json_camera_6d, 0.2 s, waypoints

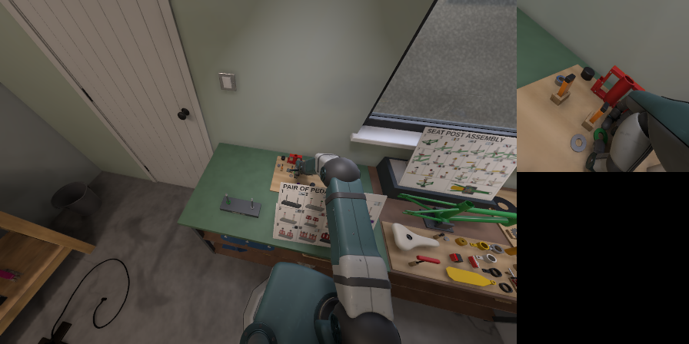R 231 8 1076, -10 58 81, 20 -78 59, 10, tips 17 28 106, 18 62 108, 6 44 72. Base. Head 25 52. Camera 858, 0 -62 -79
{"arm": {"position": [0.231, 0.008, 1.076], "rotation": [-0.975, -0.220, 0.037, 0.199, -0.783, 0.590], "gripper": 0.010, "thumb": [0.017, 0.028, 0.106], "index": [0.018, 0.062, 0.108], "middle": [0.006, 0.044, 0.072]}, "base": [0.000, 0.000, 0.000], "head": [0.436, 0.908]}

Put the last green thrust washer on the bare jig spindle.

{"arm": {"position": [0.231, 0.008, 1.076], "rotation": [-0.975, -0.220, 0.039, 0.200, -0.782, 0.590], "gripper": 0.006, "thumb": [0.017, 0.030, 0.105], "index": [0.019, 0.058, 0.106], "middle": [0.006, 0.044, 0.069]}, "base": [0.000, 0.000, 0.000], "head": [0.435, 0.908]}
